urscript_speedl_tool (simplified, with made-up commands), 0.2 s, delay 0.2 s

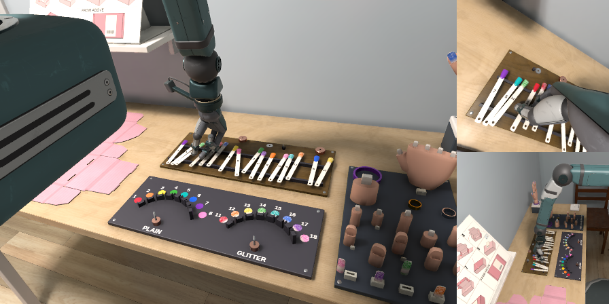R -102 445 643, -37 84 -41, 52 55 66, 0, tips 47 47 119, 21 45 120, 5 40 64. Base. Camera 1273, -5 56 83, 100 9 0

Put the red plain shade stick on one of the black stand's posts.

speedl(in_tool([0.007, 0.002, 0.003, 0.00, 0.00, 0.00]), a=5)
rq_move(255)
set_thumb([0.000, 0.000, 0.000])
set_index([0.000, 0.000, 0.000])
set_middle([0.000, 0.000, 0.000])
set_base([0.000, 0.000, 0.00])
